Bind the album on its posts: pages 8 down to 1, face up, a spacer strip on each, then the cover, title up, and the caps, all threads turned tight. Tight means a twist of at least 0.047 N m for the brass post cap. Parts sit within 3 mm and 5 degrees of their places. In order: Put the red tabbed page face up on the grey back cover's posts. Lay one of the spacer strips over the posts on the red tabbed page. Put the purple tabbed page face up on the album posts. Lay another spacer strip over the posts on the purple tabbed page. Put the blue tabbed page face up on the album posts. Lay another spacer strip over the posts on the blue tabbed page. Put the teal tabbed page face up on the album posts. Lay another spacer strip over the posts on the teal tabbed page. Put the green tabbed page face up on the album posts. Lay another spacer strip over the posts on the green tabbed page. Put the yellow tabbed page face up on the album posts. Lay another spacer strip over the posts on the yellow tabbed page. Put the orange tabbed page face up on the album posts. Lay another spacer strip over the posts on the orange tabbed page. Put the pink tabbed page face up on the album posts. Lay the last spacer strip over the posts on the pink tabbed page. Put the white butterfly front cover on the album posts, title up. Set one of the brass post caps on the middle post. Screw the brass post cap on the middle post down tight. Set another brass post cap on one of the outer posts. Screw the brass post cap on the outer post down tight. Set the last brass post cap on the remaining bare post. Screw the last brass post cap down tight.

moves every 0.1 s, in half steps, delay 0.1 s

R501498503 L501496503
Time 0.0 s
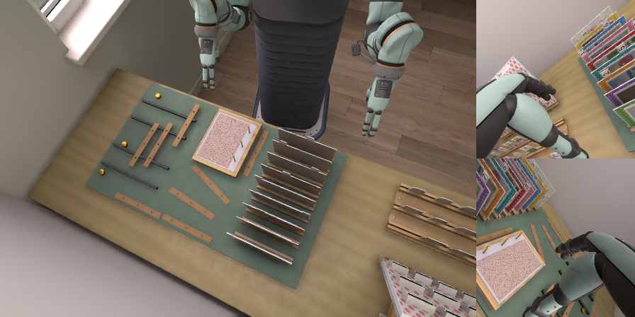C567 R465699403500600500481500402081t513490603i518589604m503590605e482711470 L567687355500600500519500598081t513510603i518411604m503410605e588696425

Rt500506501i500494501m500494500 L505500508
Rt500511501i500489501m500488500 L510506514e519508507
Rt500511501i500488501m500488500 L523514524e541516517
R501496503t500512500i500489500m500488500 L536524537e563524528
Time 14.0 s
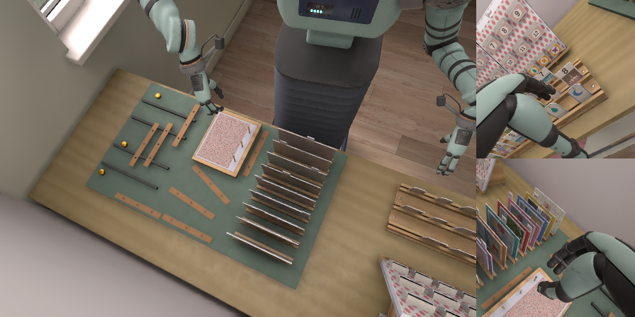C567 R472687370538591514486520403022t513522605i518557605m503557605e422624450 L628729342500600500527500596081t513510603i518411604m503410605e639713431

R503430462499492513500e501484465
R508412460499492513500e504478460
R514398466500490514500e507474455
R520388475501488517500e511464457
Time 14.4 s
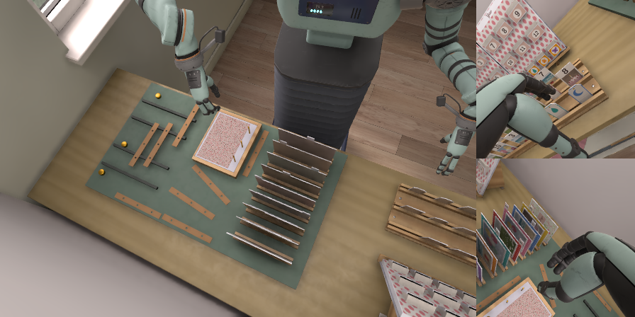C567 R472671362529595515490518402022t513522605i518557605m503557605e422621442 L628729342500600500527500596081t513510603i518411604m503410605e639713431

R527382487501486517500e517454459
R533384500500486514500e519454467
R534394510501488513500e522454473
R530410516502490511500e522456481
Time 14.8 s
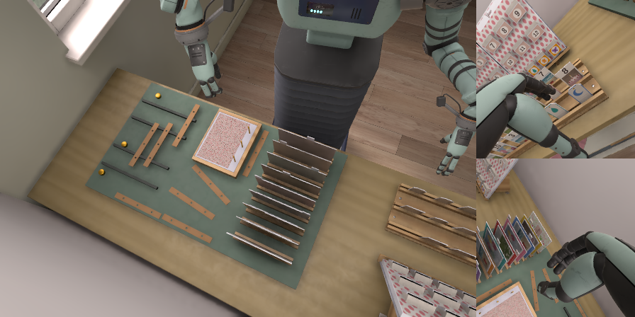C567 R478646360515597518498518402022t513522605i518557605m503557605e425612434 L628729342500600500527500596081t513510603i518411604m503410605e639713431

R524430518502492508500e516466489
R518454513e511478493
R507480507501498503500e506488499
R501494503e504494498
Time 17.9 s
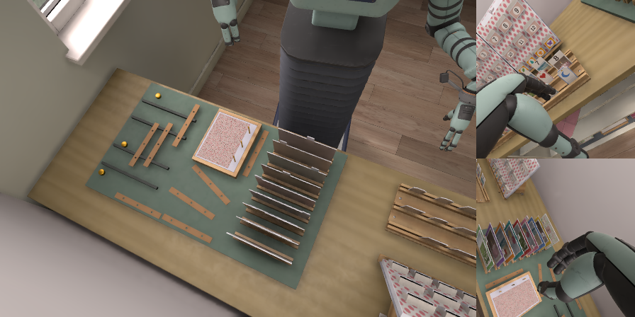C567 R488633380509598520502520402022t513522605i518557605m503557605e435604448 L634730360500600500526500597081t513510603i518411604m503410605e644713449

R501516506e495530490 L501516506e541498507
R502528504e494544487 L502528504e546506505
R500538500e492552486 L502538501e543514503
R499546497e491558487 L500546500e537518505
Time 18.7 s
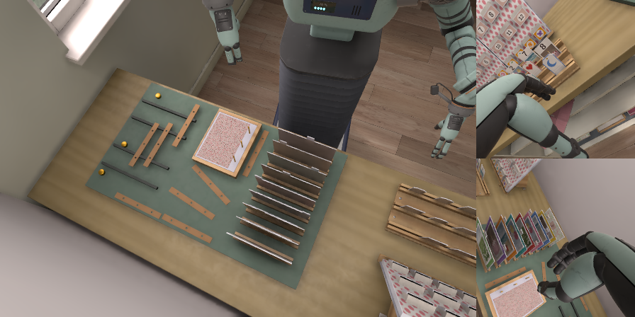C567 R488649379509598520502520402022t513522605i518557605m503557605e432622444 L634745361500600501526499597081t513510603i518411604m503410605e658718451

R501538503e494550487 L501538503e520522498
R501538503e494550487 L502540501e517522499
R501540503e494548487 L502540501e517522499
R501540503502500501500e494548487 L501540503e517522499
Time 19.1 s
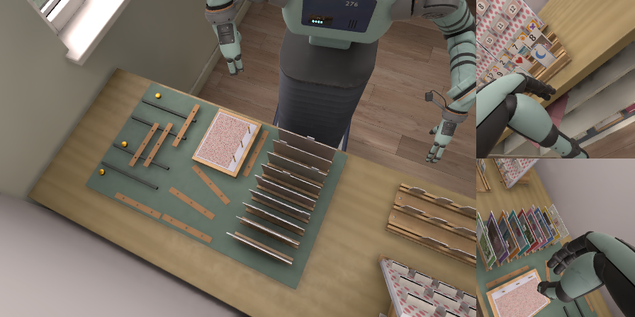C567 R488658379509597520502520402022t513522605i518557605m503557605e431634441 L634754361501600501526499597081t513510603i518411604m503410605e662723451

R501538503e495550485 L501538503e517522496
R501538503e492554486 L499540502e517522496
R501540503e492556486 L500540500e517520496
R501542503e492556486 L502542501e517518496
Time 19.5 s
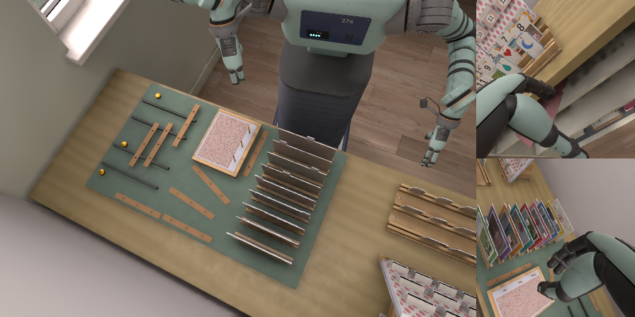C567 R488668379509597521502521402022t513522605i518557605m503557605e429645438 L634764361500600501526499597081t513510603i518411604m503410605e666728451

R501538503e493554484 L501540503e517516496
R500536504e492556483 L499538502e516516493
R501532506e493554481 L499532502e519510493
R501524506498500499500e494550480 L501524503e520506491
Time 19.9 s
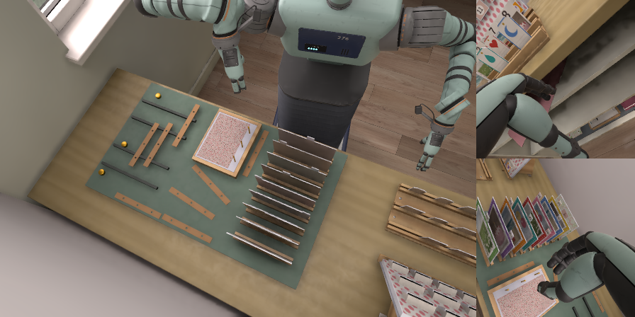C567 R488677380509597521502521402022t513522605i518557605m503557605e428657435 L634773361501600501526499597081t513510603i518411604m503410605e670731450

R501512506497500501500e496534483 L502512501e519498493
R501502506 L500502500499500502500e515490495
R501496506 Le507492497
hold
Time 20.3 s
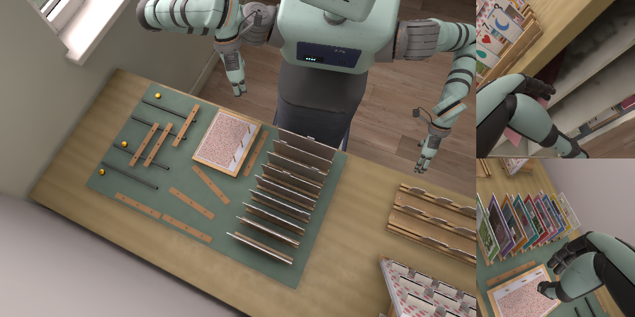C567 R488681380509598519502519402022t513522605i518557605m503557605e427665432 L634777360500600501526499597081t513510603i518411604m503410605e674731449

L501500503
hold
R500502496
R505506489500502500500
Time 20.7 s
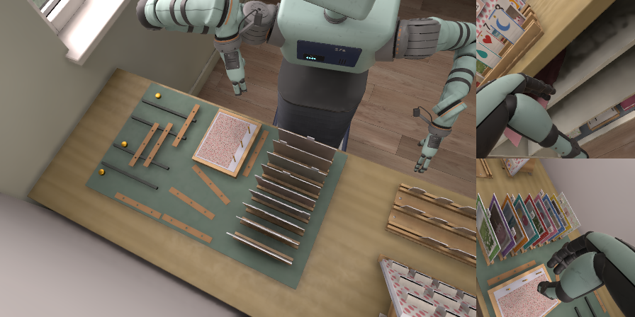C567 R488681381508598520502519402022t513522605i518557605m503557605e427664432 L634777361500600500526500597081t513510603i518411604m503410605e674730449

R511512479497506501500
R521524456495510504500
R529534435494514506500
R536542421492518505500
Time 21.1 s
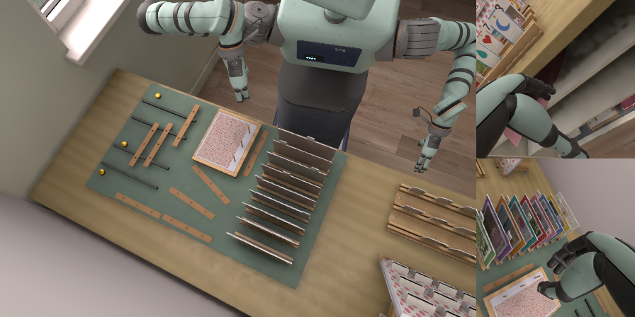C567 R491684375508598518498518402022t513522605i518557605m503557605e428665426 L634777361500600500526500597081t513510603i518411604m503410605e674730449

R537548415491520504500
R538550413490518505500
R538548413489518507500
R539548411490520505500
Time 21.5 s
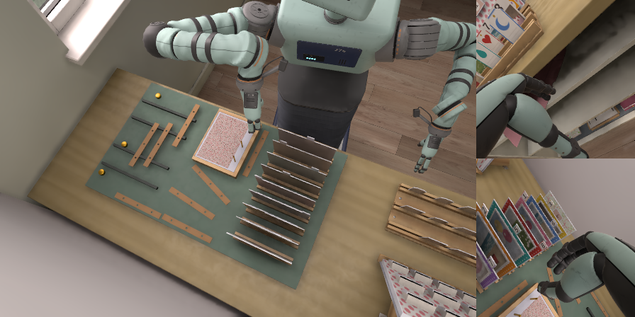C567 R498694356506599512484513402022t513522605i518557605m503557605e435667407 L634777361500600501526499597081t513510603i518411604m503410605e674730449

R538548410490520505500
R537550412490520505500
R537548415490520505500
R534544420490518505500
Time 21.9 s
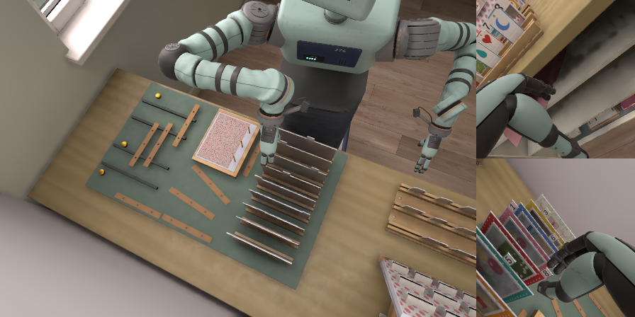C567 R507705336503600505469506405022t513522605i518557605m503557605e447669391 L634777361500600501526499597081t513510603i518411604m503410605e674730449

R529538431490516505500
R521526452493510503500e544506468
R513514472494506501500e526494485
R504504490
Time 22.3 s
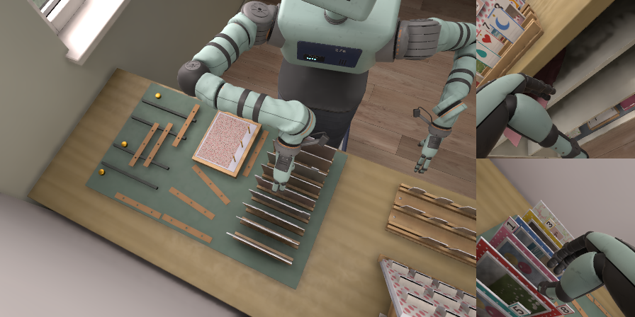C567 R513714320500600500458500409022t513522605i518557605m503557605e459672381 L634777360500600501526499597081t513510603i518411604m503410605e674730449

hold
hold
hold
R499498502
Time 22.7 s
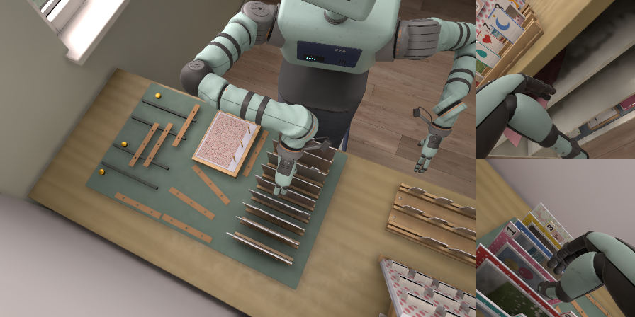C567 R514715319499600498457498410022t513522605i518557605m503557605e460671380 L634777361500600501526499597081t513510603i518411604m503410605e674730449

hold
R498498503
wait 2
Rt500501500
R498504503t500503500i500499500m500499500
R500512504t501510498i500494499m500497499
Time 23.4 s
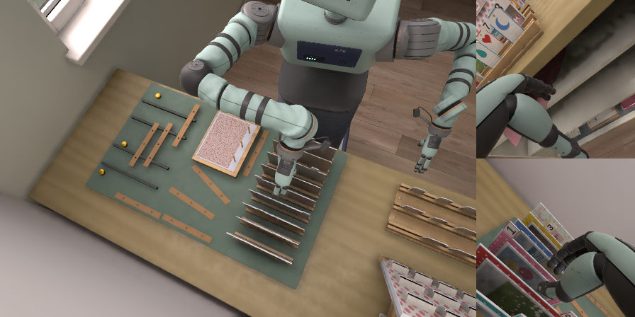C567 R514715319499600498457498410021t513523605i518557605m503557605e460671380 L634777361500600501526499597081t513510603i518411604m503410605e674730449

R498524506t500502500i500499500m500499500e501504498
R499536509t501508498i500494499m500497499e501504498
R502542508t500496501i500501501m500499501
R502542508
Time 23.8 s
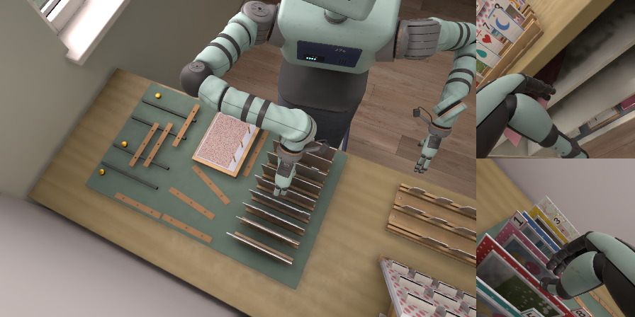C567 R514722320499600498457498410011t513529603i518552605m503554605e460672380 L634777361500600501526499597081t513510603i518411604m503410605e674730449

R500540507t499495501
R500534507i500501500e503512495
R501522506e504500498
R500510504e507498497
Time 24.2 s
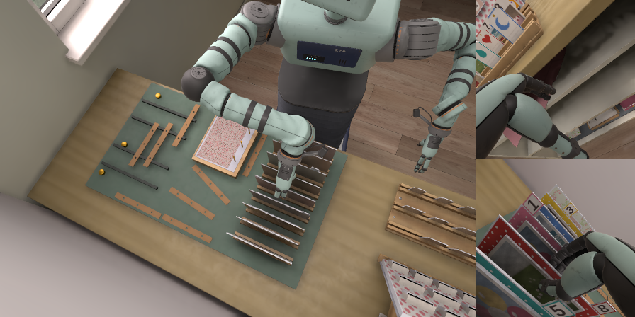C567 R515731321499600498457498410017t513525605i518554606m503554606e460676379 L634777361500600501526499597081t513510603i518411604m503410605e674730449

R498502503
R499500502
R499498502
hold
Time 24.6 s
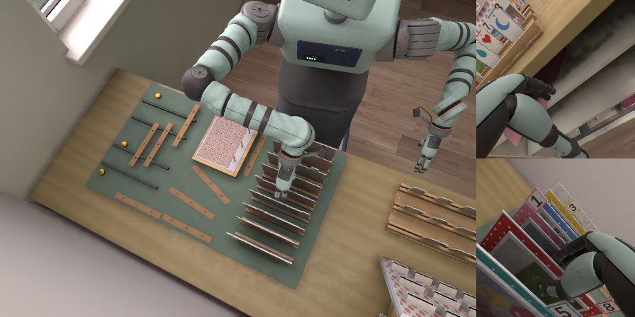C567 R515732321499600498457498410017t513525605i518554606m503554606e460675379 L634777361500600501526499597081t513510603i518411604m503410605e674730449

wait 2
Rt500505500i500494500m500494500
hold
Rt500505500i500494500m500494500
Rt500505500i500493500m500494500
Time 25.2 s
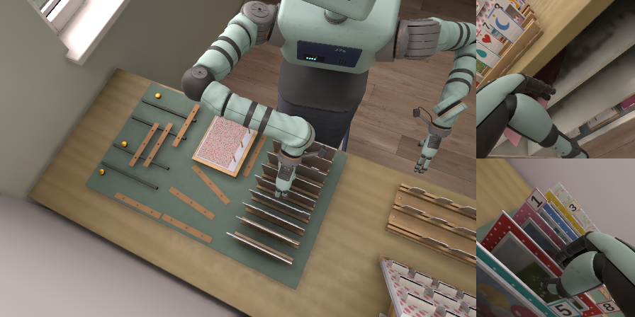C567 R515732321499600498457498410008t513528605i518549606m503549606e460675379 L634777361500600501526499597081t513510603i518411604m503410605e674730449

Rt500505500i500494500m500494500
Rt500505500i500494499m500495499
Rt500504498m500498498
Rt501509497i499495498m500498498
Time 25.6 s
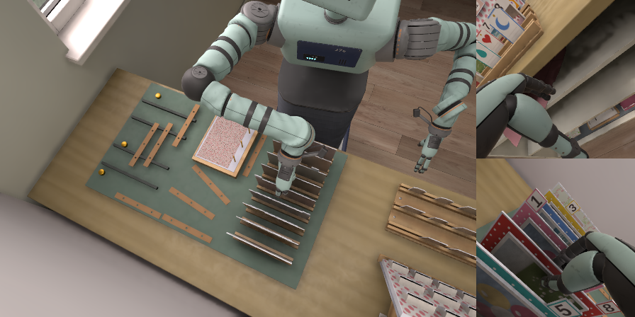C567 R515732321499600498457498410002t513530605i518544606m503545606e460675379 L634777361500600501526499597081t513510603i518411604m503410605e674730449

Rt501513495i499493497m500497498
hold
Rt501513496i499491497m500495498
R499494502
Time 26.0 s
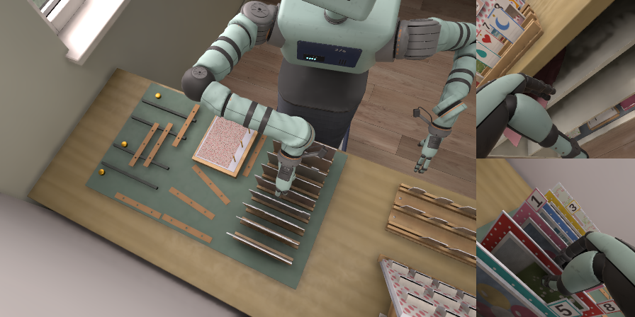C567 R515732321499600498457498410000t513532604i518544606m503545606e460675379 L634777361500600501526499597081t513510603i518411604m503410605e674730449

R499488502
R493478503
R488468504
R473458509
